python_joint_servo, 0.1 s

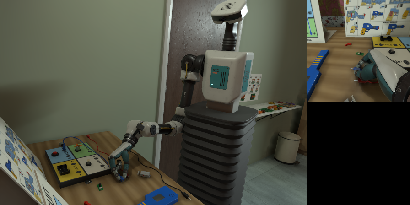R joints 8 -1 98 10 -54 39, 542 -169 20, 29 55 -78, 88 -47 -1, 0, tips 15 37 124, 16 58 126, 7 44 65, -10 41 58, -21 41 53. Torso joints 350. Base. Camera 1079 367 501, -78 -58 -22, -61 79 7
arm.servo_j([0.140, -0.018, 1.704, 0.183, -0.941, 0.677])
arm.gripper.move(0.000)
arm.move_thumb(0.015, 0.037, 0.124)
arm.move_index(0.016, 0.058, 0.126)
arm.move_middle(0.007, 0.044, 0.065)
arm.move_ring(-0.010, 0.041, 0.058)
arm.move_little(-0.021, 0.041, 0.053)
torso.move(0.350)
base.move(0.000, 0.000, 0.000)

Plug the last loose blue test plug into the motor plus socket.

arm.servo_j([0.160, -0.014, 1.799, 0.177, -1.051, 0.683])
arm.gripper.move(0.001)
arm.move_thumb(0.016, 0.044, 0.122)
arm.move_index(0.018, 0.050, 0.123)
arm.move_middle(0.007, 0.044, 0.064)
arm.move_ring(-0.010, 0.042, 0.057)
arm.move_little(-0.021, 0.042, 0.051)
